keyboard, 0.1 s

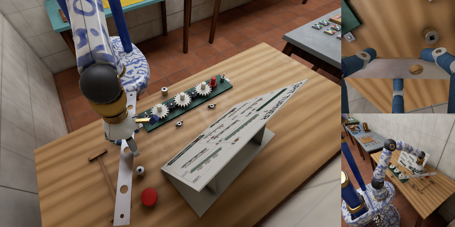R -155 466 219, -5 100 0, -42 -3 -91, 64, tips 0 -45 147, 39 23 146, -25 15 150. Base. Camera 1423, -4 82 57, 100 5 0

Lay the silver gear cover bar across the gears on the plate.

> d14 r2 w16 e4 x15
